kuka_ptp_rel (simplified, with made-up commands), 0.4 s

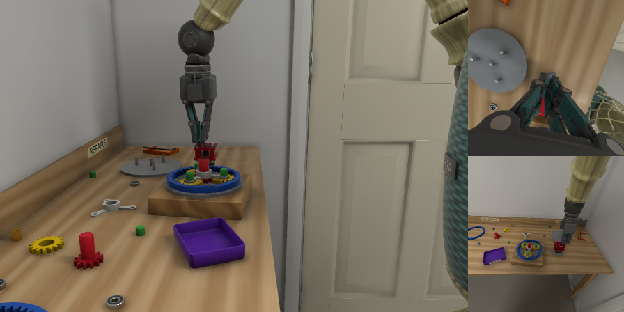R joints 150 3 -5 111 -5 -39 83, 692 -303 94, 0 -6 -100, -100 -9 0, 6. Torso joints 495. Camera 392 642 295, 21 -94 -25, -98 -22 0

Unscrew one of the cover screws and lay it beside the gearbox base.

PTP_REL {A1 -0.01, A2 10.93, A3 8.87, A4 -0.02, A5 -20.04, A6 -1.18, A7 -33.84}
GRIP(0.0)
